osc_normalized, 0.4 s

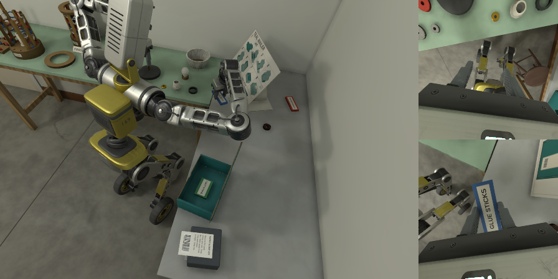R 359 -277 155, 13 23 -97, 87 -50 0, 38. L 241 120 240, 0 0 -100, 0 -100 0, 63. Base. Camera -407 -702 907, 53 32 -79, 59 -81 7

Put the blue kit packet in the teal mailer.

[0.000, 0.000, 0.000, 0.000, 0.000, 0.000, 0.38, 0.000, 0.000, 0.000, 0.000, 0.000, 0.000, -0.14, -0.055, 0.000, -0.023]
